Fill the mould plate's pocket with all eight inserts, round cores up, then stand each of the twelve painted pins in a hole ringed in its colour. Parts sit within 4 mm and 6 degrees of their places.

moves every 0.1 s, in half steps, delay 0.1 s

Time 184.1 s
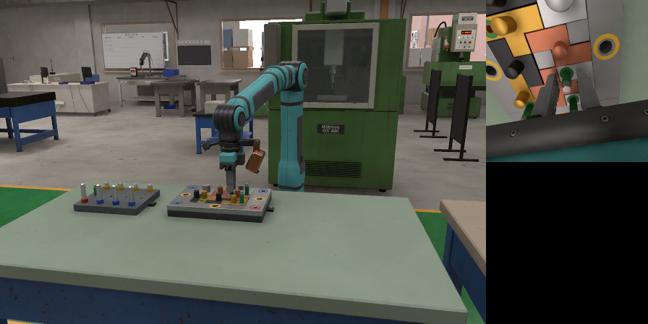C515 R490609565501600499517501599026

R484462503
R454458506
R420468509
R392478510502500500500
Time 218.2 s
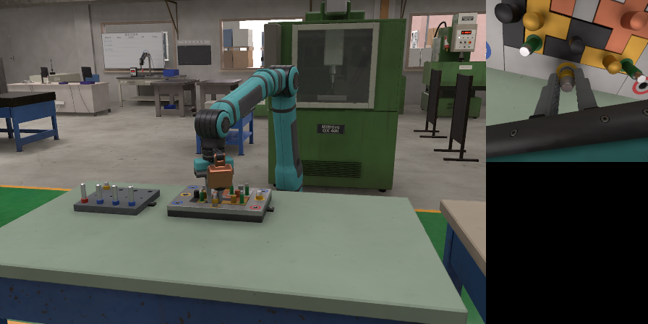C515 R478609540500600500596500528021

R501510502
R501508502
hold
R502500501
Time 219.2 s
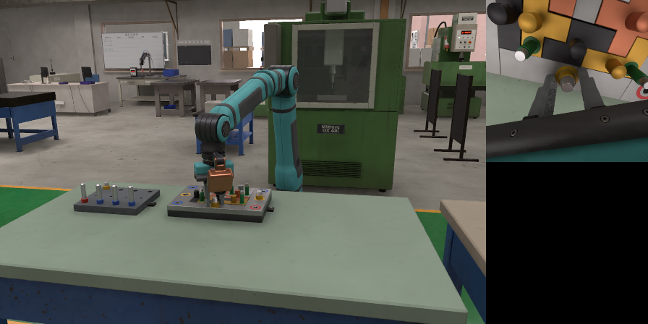C515 R478611540500600500596500528031

R502488501
R502472501
R496448505
R486426511
R460424523
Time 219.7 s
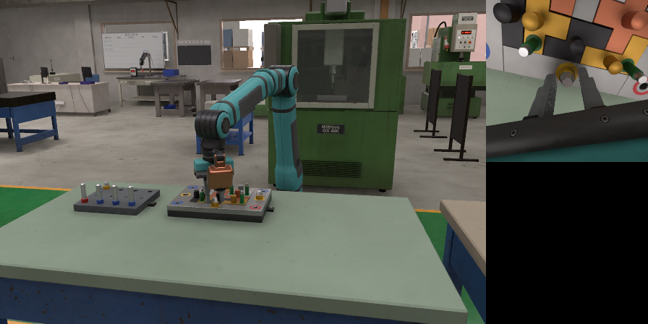C515 R478608540500600500596500528031

R425442540
R396466555
R381484563
R378490566
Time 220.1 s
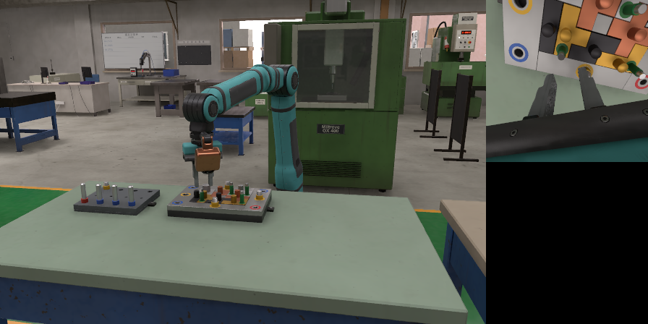C515 R467597546500600500596500528031

R378494566
R378496566
R379498564
R381498565
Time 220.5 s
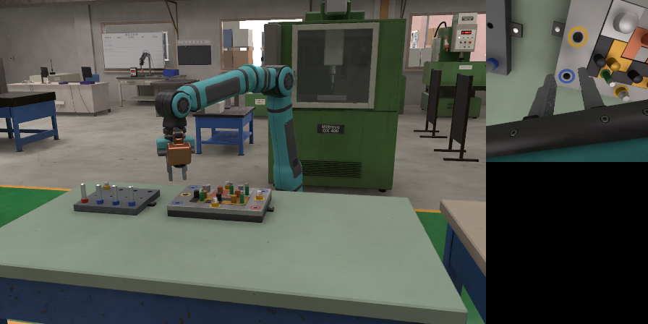C515 R446596557501600500596499528031

R381500565
R380502567
R380504567
R381506565
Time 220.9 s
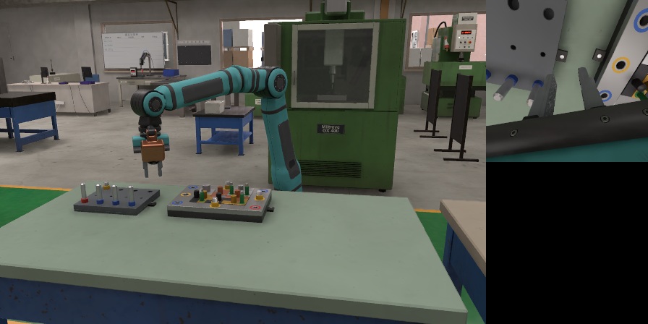C515 R424596568501600500596500528031

R381508565
R381510563
R381514565
R383520563
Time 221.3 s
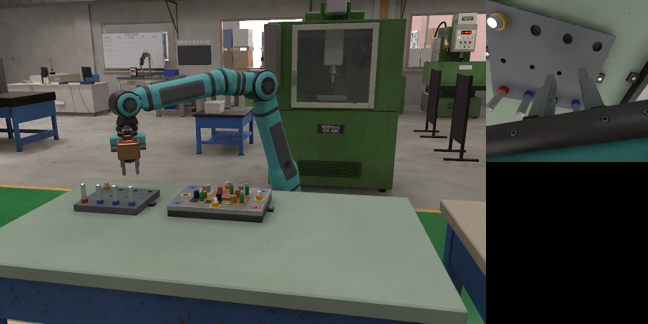C515 R403598579501600500596500528031

R386528562
R405542553
R437560536
R470564518
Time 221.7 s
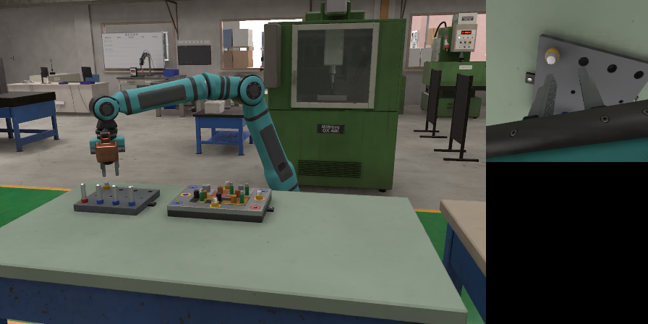C515 R382603590501600500596500528031

R491554508
R499536502
hold
R502504501
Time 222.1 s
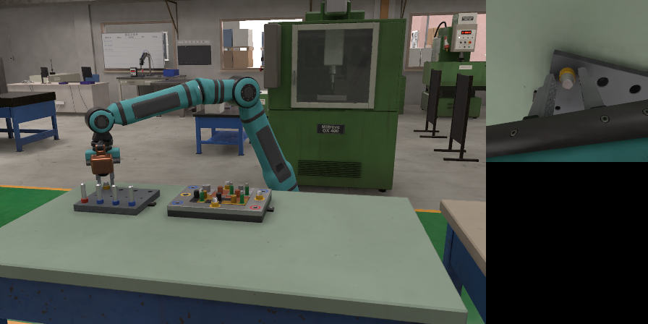C515 R378614592500600500596500528031

hold
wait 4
R504496499
hold
hold
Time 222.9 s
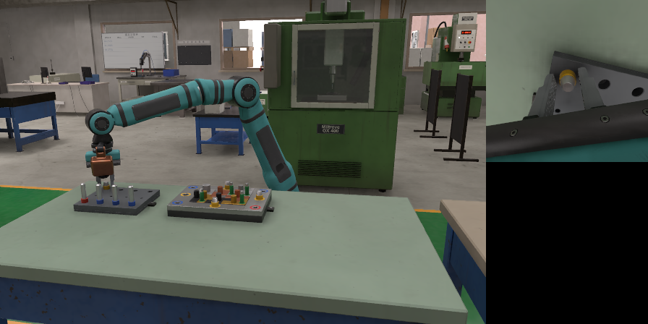C515 R378615592500600500596500528031

hold
R502496501500500500487
hold
hold
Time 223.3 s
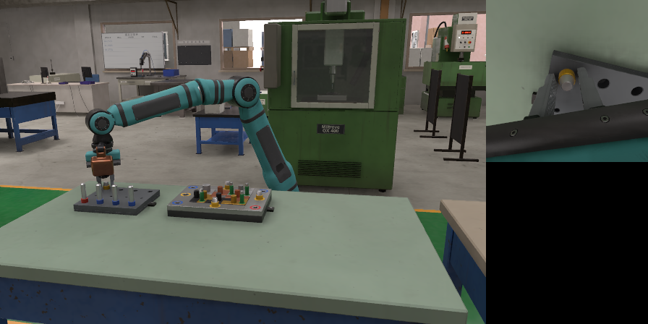C515 R378614592500600500596500528021

hold
R502494501
R502482501
R504464501
R515442498
R529426492
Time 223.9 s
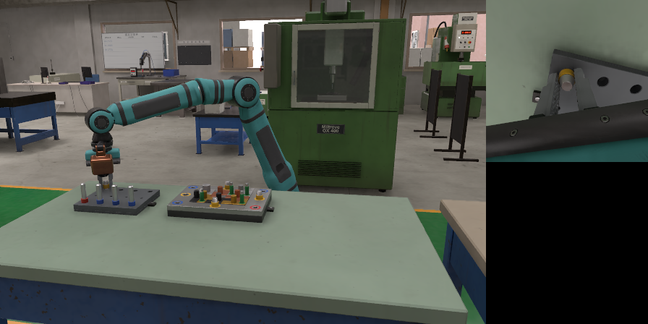C515 R378612592500600500596500528021

R563434479
R593452469
R613470463
R621480459
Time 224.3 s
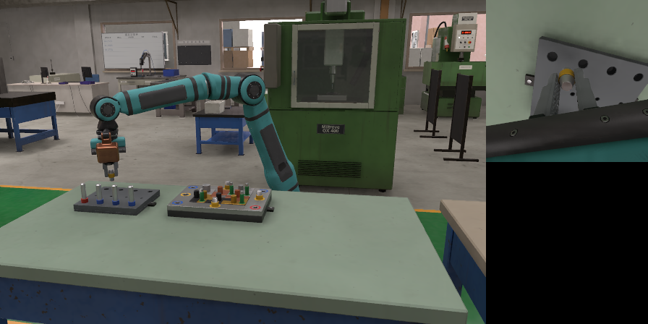C515 R387602589500600500596500528021

R621486459
R621488459
R621492459
R623494459
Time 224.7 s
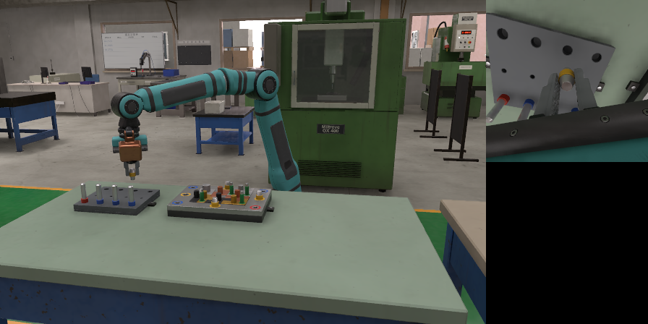C515 R408600581500600500596500528021

R623498459
R623500459
R621502459
R616506460
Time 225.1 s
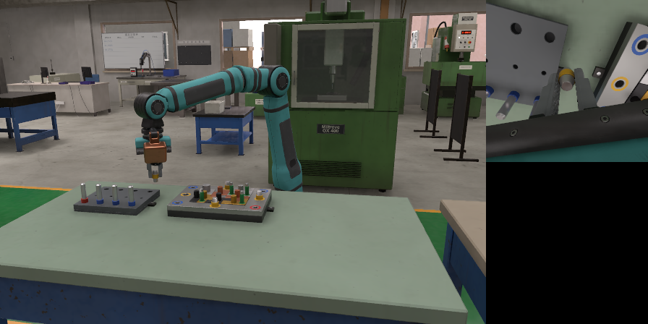C515 R429600574500600500596500528021

R602510466
R586514471
R562516481
R541516487
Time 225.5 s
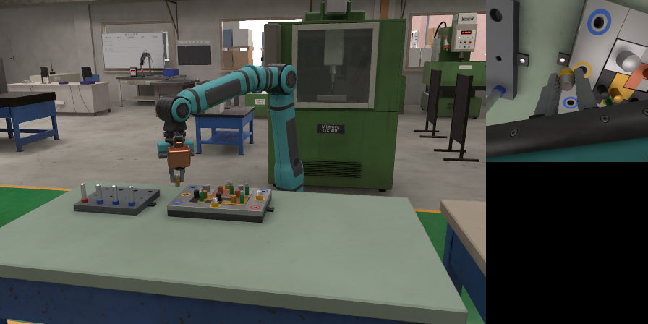C515 R447602567500600500596500528021

hold
R509502498
hold
hold
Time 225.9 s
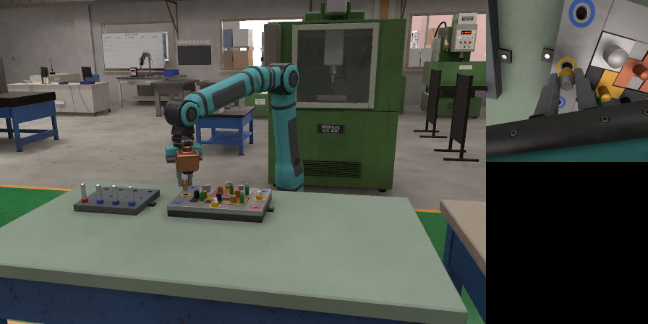C515 R452604565500600500596500528021

hold
R501502502498500499500
R501508502496500499500
R501512502
R502512501
R502512501
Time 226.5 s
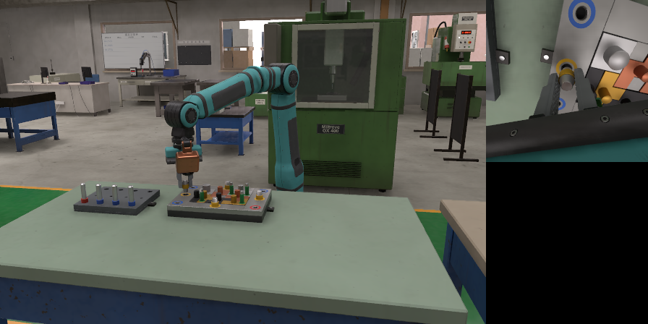C515 R452606566501600499596500528021

R502512501
R502512501
R502512501
R502512501
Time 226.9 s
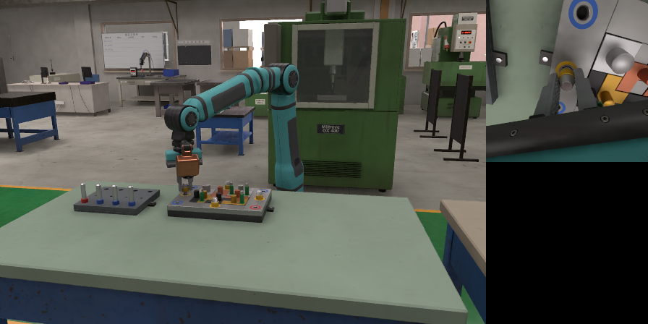C515 R452608565501600499596500528021

R502510501
R502506501
R502504501
hold
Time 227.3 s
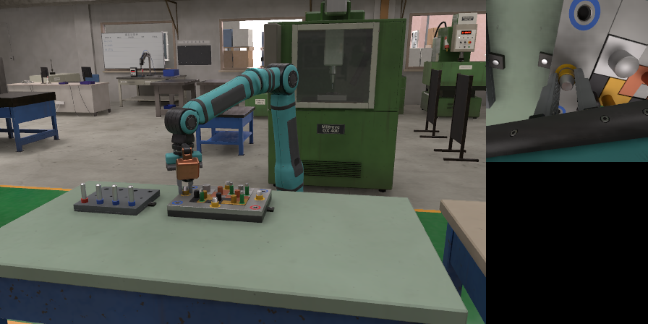C515 R452611565501600499596500528021

hold
hold
R502498501500500500510
hold
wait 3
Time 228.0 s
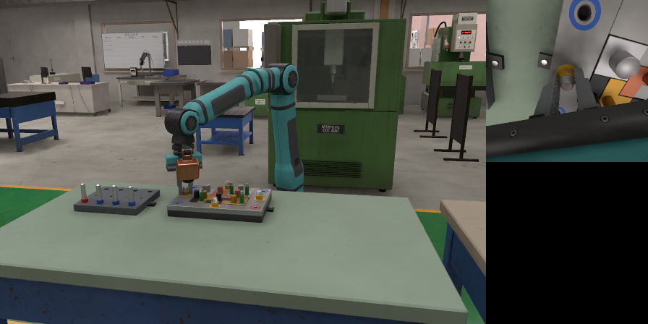C515 R452611565501600499596500528023

hold
R501490502
R501476502
R496454501
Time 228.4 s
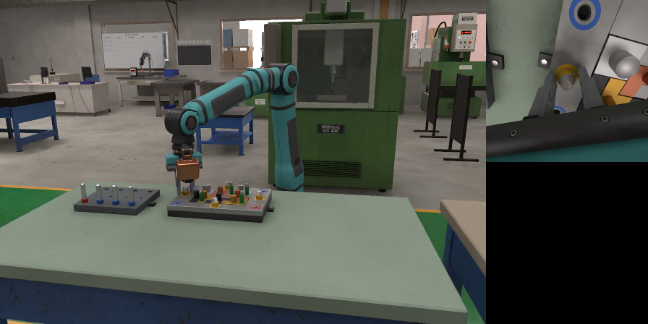C515 R452611565501600499596500528031

R486432498
R461424490
R430430483
R402448477
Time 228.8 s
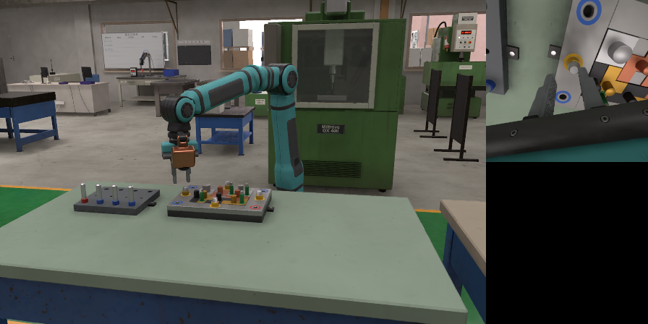C515 R448599564501600499596500529031

R387464474502500501500
R382474475
R380482475
R380488475501500502500
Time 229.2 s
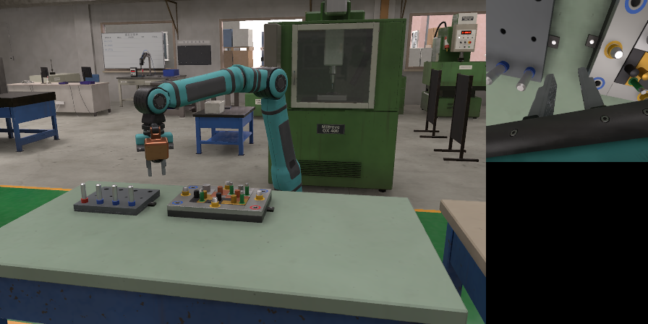C515 R429593560501600499596499529031

R381496473
R385508474
R391522474
R416540481
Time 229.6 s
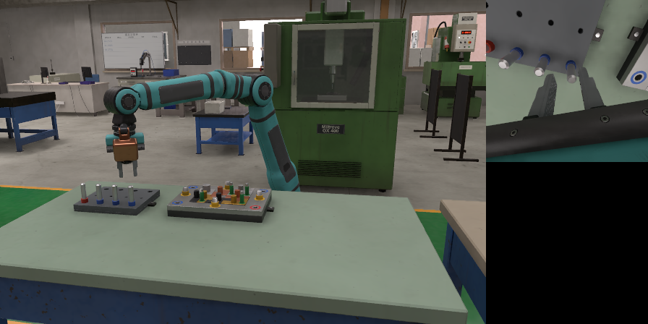C515 R407593555500600500596500529031

R451556489
R484558497
R500548500
R504532501
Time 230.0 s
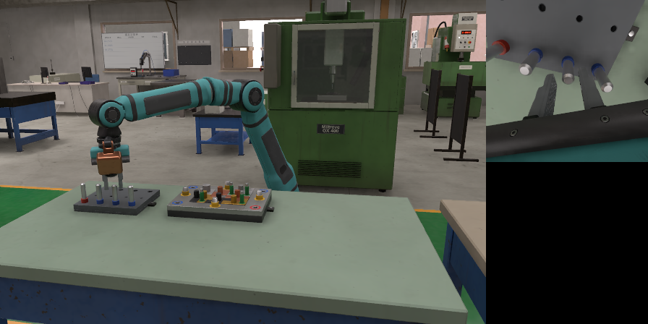C515 R399603553500600500596500529031

R504514501500500500500
R504504501
hold
hold
R502496501500500500481
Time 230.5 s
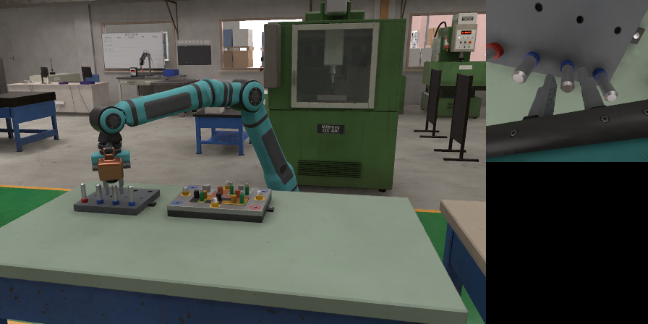C515 R399606553500600500596500529031

R504496501
hold
hold
R504488501
R504472501
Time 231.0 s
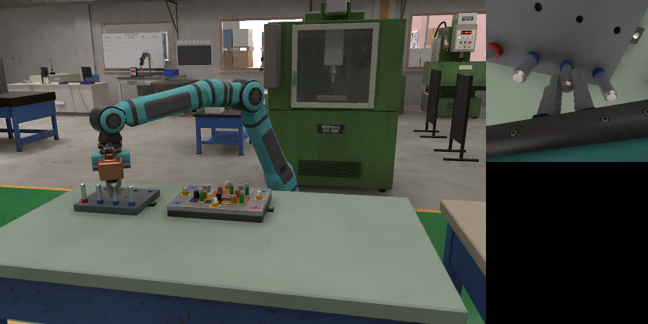C515 R399606553500600500596500529016

R502444501
R501416502
R515398505
R539398508
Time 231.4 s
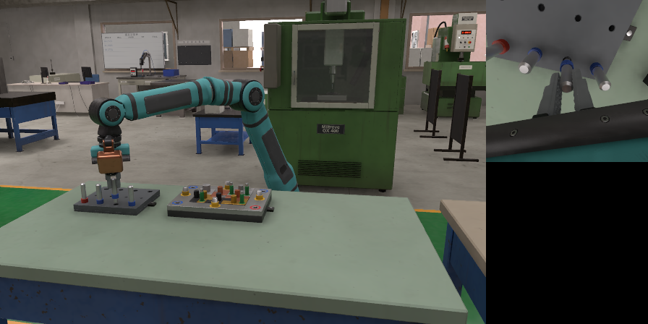C515 R399599553500600500596500529016

R571414513
R601440518
R621464522
R631478523
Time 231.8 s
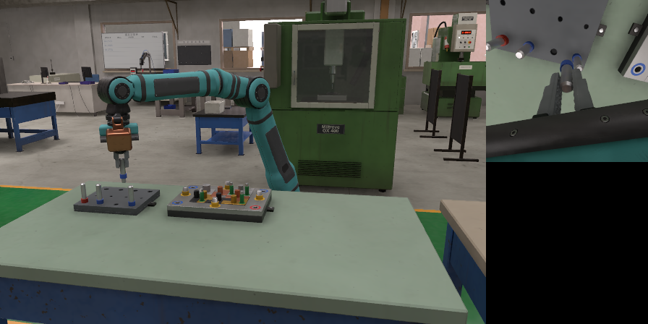C515 R409584555500600500596500529016

R633486523
R633490523
R633492523
R635494524
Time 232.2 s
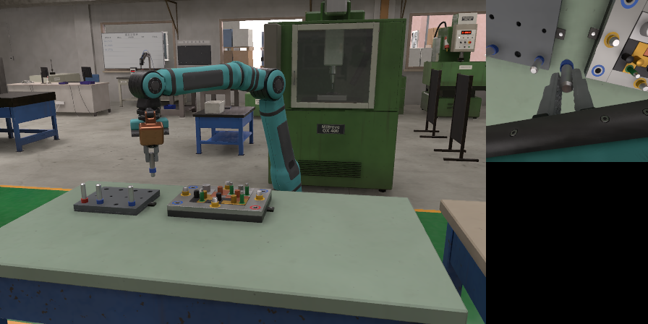C515 R431582558500600500596500528016

R635496524
R633498523
R633500523
R633504523
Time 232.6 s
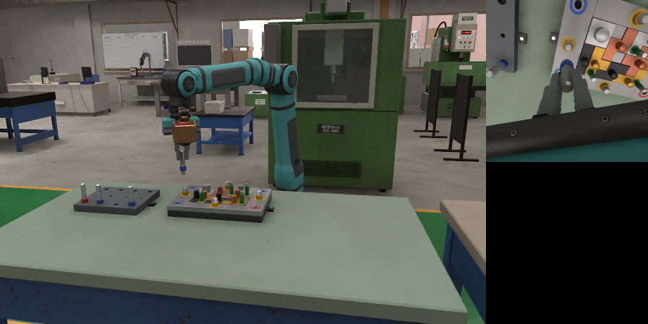C515 R455581562500600500596500528016

R633506523
R633508523
R631510523
R630514524
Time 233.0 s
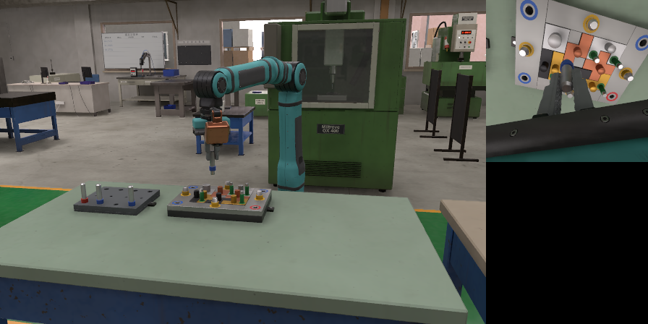C515 R478583566500600500596500529016

R629520524
R627526523
R617532520
R599536517
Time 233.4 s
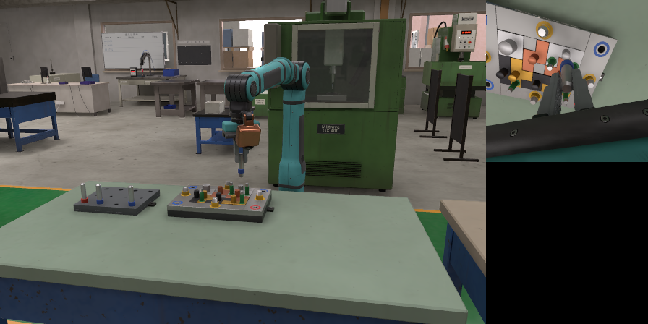C515 R501587570500600500596500529016

R574538512
R546536507
R522526504
R508514502
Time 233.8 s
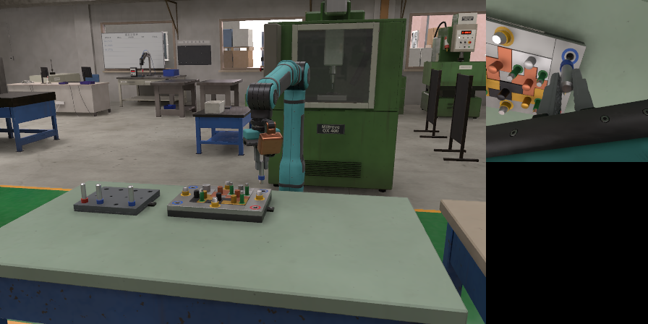C515 R515594572500600500596500529016

hold
R501498502
hold
hold
hold
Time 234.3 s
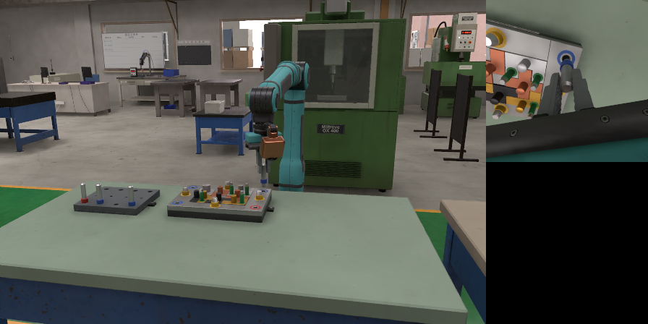C515 R516596572500600500596500529016

hold
R499498504
hold
hold
R499498502
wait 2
R500502500
R500506500
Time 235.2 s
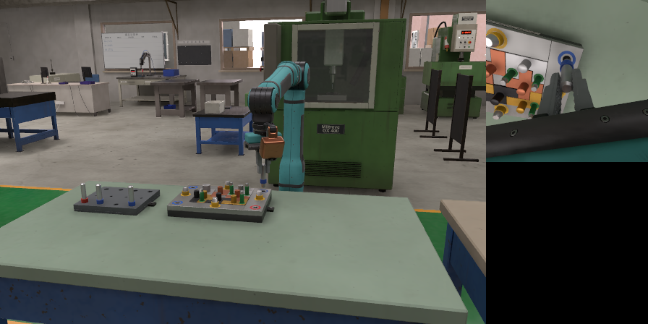C515 R516596573500600500596500529016

R500512500
R499514502
R499514502
R499512502
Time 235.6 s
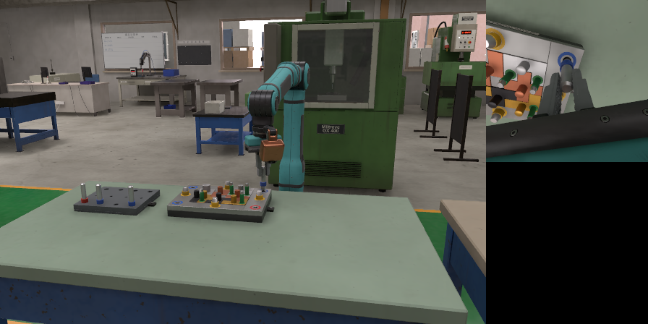C515 R516599572500600500596500529016

R501512502
R501512502
R500514500
R500512500
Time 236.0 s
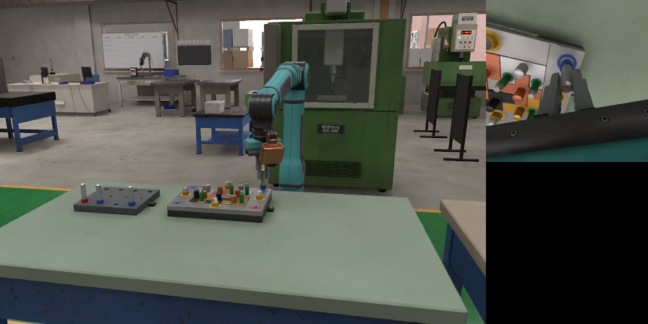C515 R516601572500600500596500529016

R499508502
R499504502
hold
hold
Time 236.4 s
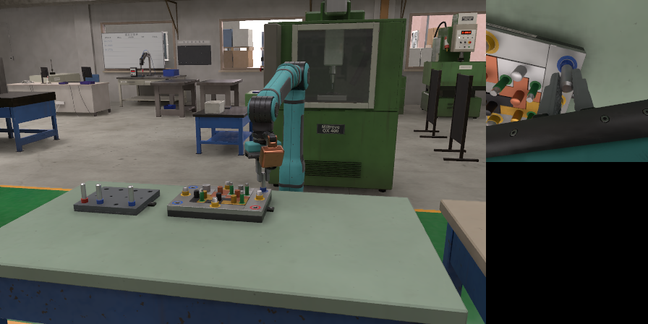C515 R516603572500600500596499529016

hold
R502498501499500502513
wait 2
R499498502
R499488502
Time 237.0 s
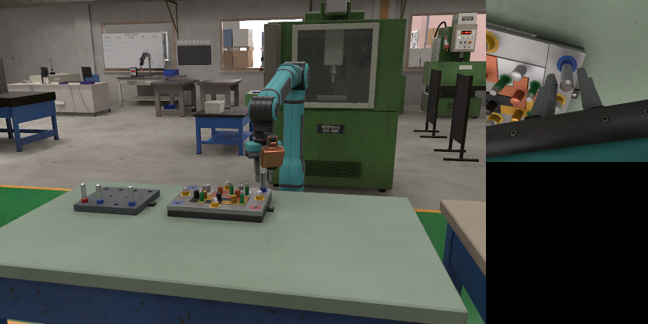C515 R516603572500600500596500529029

R499472502
R496446501
R485420500
R459414498
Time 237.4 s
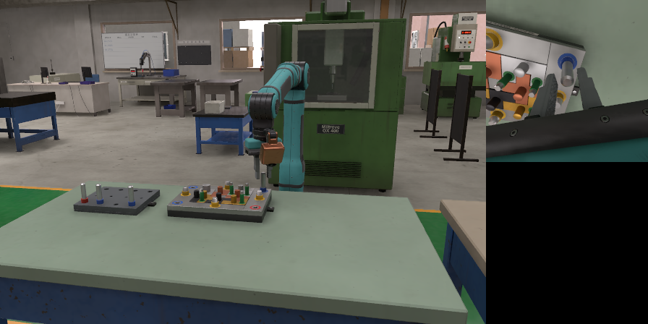C515 R515599572500600500596500529029

R422424495
R390444492
R370462488
R366472489
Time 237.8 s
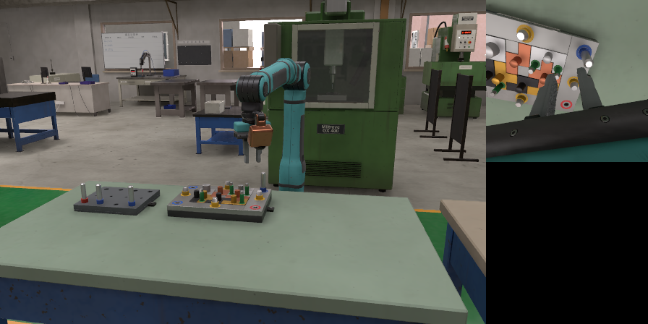C515 R504586571500600500596500528029

R364480489500500500500
R364484489
R362488488
R364490489
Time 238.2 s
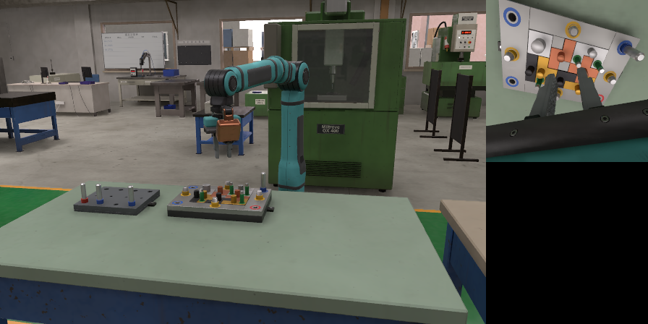C515 R480582569501600500596499528029

R364494489
R364496489
R362498488
R362500488
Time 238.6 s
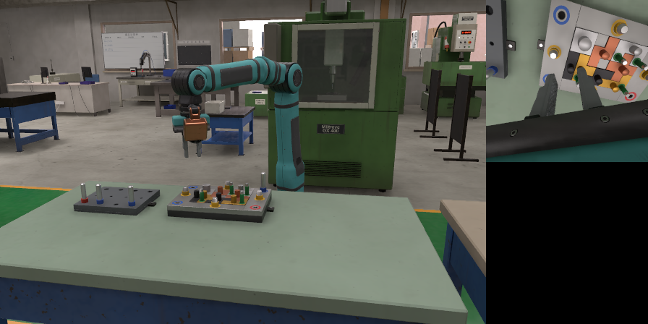C515 R456581567501600500596499528029

R364502489
R365504489
R366504489
R366506487
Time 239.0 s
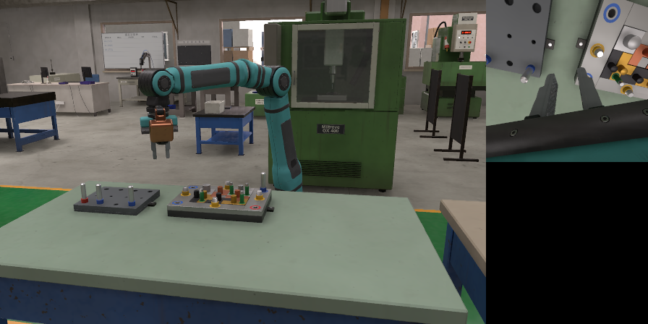C515 R432581564501600500596499529029

R366510487
R366514487
R366516489
R368522488
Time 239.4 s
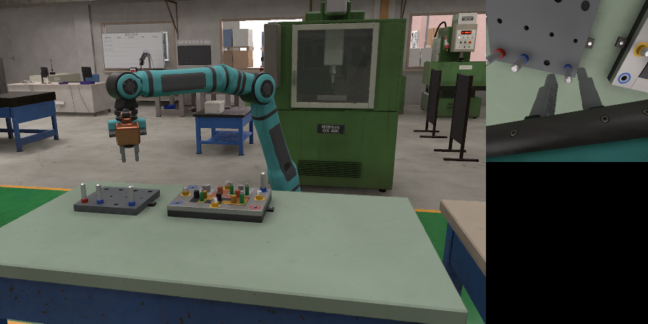C515 R408583562501600500596499528029

R370526488
R374538488
R382552490
R409568492
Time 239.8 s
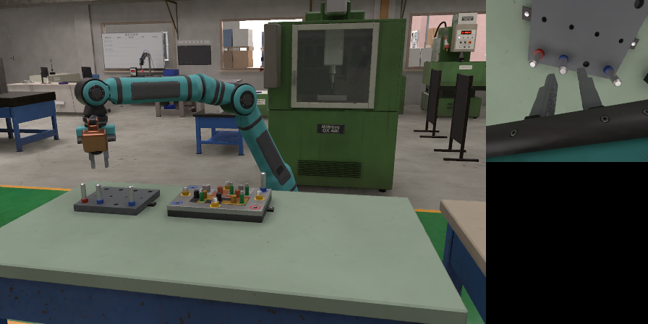C515 R384588560501600500596499528029

R447580497
R482576499
R498558501
R502538501
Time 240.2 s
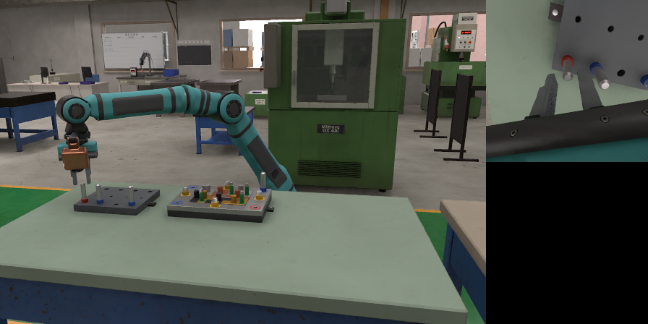C515 R372601558501600500596499528029

hold
hold
hold
hold
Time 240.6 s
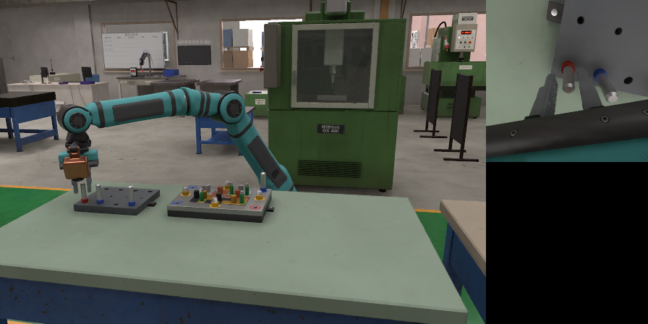C515 R372607558500600500596500528029

hold
hold
R504496501
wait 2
R506496502500500500481
R506492502
R506478502
R504460501
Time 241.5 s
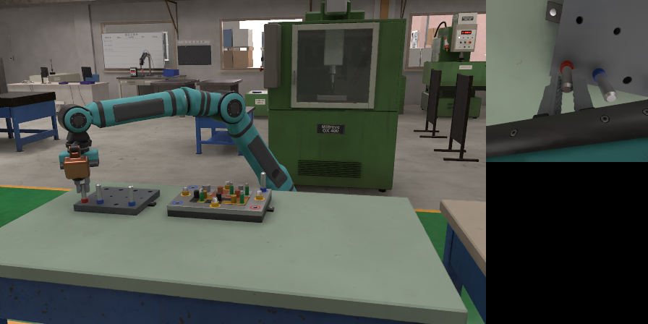C515 R372606558500600500596500528014

R504430501
R506404500
R528392498
R557394492
